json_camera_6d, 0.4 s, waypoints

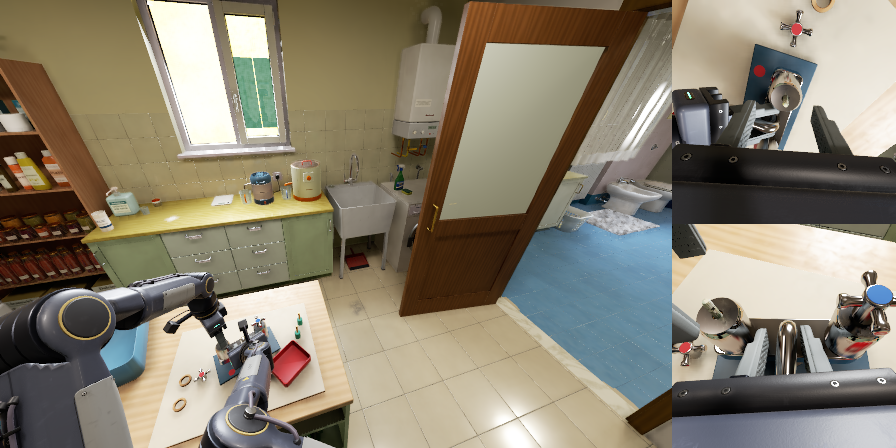R -322 412 774, -53 23 82, 74 -34 58, 34. L -375 357 711, 0 86 50, -74 -34 58, 59. Base. Camera 822, 0 -86 -50
{"right": {"position": [-0.322, 0.412, 0.774], "rotation": [-0.407, -0.913, -0.007, 0.743, -0.336, 0.579], "gripper": 0.034}, "left": {"position": [-0.375, 0.357, 0.711], "rotation": [-0.671, 0.372, -0.641, -0.741, -0.338, 0.580], "gripper": 0.059}, "base": [0.000, 0.000, 0.000]}

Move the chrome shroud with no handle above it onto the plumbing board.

{"right": {"position": [-0.317, 0.429, 0.782], "rotation": [-0.427, -0.904, 0.027, 0.746, -0.335, 0.575], "gripper": 0.034}, "left": {"position": [-0.375, 0.360, 0.713], "rotation": [-0.672, 0.372, -0.641, -0.741, -0.337, 0.581], "gripper": 0.059}, "base": [0.000, 0.000, 0.000]}
